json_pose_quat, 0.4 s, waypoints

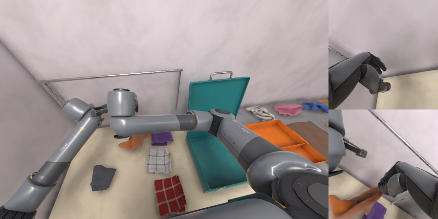R 517 82 305, 18 0 -98, 98 1 18, 0, tips 17 37 124, 24 51 125, 6 51 126, -13 48 121. L 598 299 206, 10 4 -99, -90 -43 -11, 36, tips 17 -20 124, 26 -73 125, 6 -73 125, -15 -74 121. Base. Head -10 45. Camera 130 -14 682, 70 -12 -71, -17 -98 0
{"right": {"position": [0.517, 0.082, 0.305], "rotation": [0.061, 0.701, 0.708, 0.063], "gripper": 0.000, "thumb": [0.017, 0.037, 0.124], "index": [0.024, 0.051, 0.125], "middle": [0.006, 0.051, 0.126], "ring": [-0.013, 0.048, 0.121]}, "left": {"position": [0.598, 0.299, 0.206], "rotation": [0.044, -0.844, 0.533, -0.029], "gripper": 0.036, "thumb": [0.017, -0.020, 0.124], "index": [0.026, -0.073, 0.125], "middle": [0.006, -0.073, 0.125], "ring": [-0.015, -0.074, 0.121]}, "base": [0.000, 0.000, 0.000], "head": [-0.174, 0.786]}

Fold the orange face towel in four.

{"right": {"thumb": [0.019, 0.059, 0.116], "index": [0.023, 0.039, 0.120], "middle": [0.006, 0.042, 0.122]}}
